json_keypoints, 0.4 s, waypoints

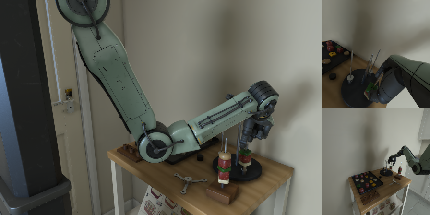R 585 -178 152, -3 27 -96, 99 11 0, 29, tips 19 23 149, 19 90 150, 8 52 89, -13 48 80. Base. Camera -253 -614 584, 65 69 -32, 73 -69 -1
{"arm": {"points": [588.2, -210.1, 267.6, 560.3, -180.4, 152.0, 609.1, -175.1, 152.1], "thumb": [19.2, 22.7, 148.9], "index": [19.3, 89.7, 150.4], "middle": [8.2, 52.0, 89.4], "ring": [-13.2, 48.5, 79.9]}, "base": [0.0, 0.0, 0.000]}

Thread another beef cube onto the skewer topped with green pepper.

{"arm": {"points": [589.9, -228.9, 284.1, 563.1, -199.1, 168.5, 609.9, -194.1, 168.6], "thumb": [19.4, 23.6, 149.1], "index": [19.3, 88.1, 150.4], "middle": [7.4, 52.2, 89.4], "ring": [-13.2, 48.5, 80.0]}, "base": [0.1, 0.0, 0.000]}
